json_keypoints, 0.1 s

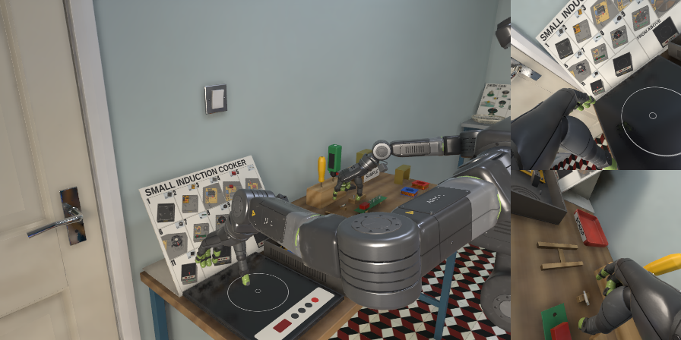R 597 -241 56, 13 -5 -99, 71 70 6, 51, tips 15 3 124, 15 93 126, 6 44 74, -10 40 66, -21 39 60. L 453 470 134, 0 0 -100, -100 -1 0, 96, tips 15 12 123, 21 -106 124, 4 -106 125, -13 -107 122, -28 -104 102. Base. Camera -135 940 627, 69 -65 -32, -69 -72 -2
{"right": {"points": [581.9, -235.6, 175.3, 572.0, -266.1, 54.4, 621.9, -216.4, 58.3], "thumb": [15.1, 2.5, 124.4], "index": [14.9, 92.7, 126.1], "middle": [6.4, 43.7, 74.2], "ring": [-10.0, 40.3, 66.2], "little": [-21.0, 39.4, 59.8]}, "left": {"points": [452.7, 470.3, 253.6, 395.3, 469.9, 133.4, 511.2, 470.7, 133.9], "thumb": [15.1, 12.0, 123.1], "index": [21.1, -105.7, 124.2], "middle": [4.0, -106.2, 125.3], "ring": [-12.5, -106.9, 121.5], "little": [-28.1, -104.4, 102.2]}, "base": [0.0, 0.0, 0.000]}

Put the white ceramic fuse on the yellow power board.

{"right": {"points": [581.1, -235.4, 175.0, 579.4, -268.0, 54.7, 618.6, -213.1, 58.3], "thumb": [15.1, 7.5, 124.4], "index": [14.9, 90.7, 125.1], "middle": [5.4, 43.7, 74.3], "ring": [-10.0, 39.3, 66.2], "little": [-20.9, 39.4, 58.9]}, "left": {"points": [452.7, 470.6, 253.5, 395.4, 470.1, 133.2, 511.4, 471.0, 133.9]}, "base": [0.0, -0.1, 0.000]}
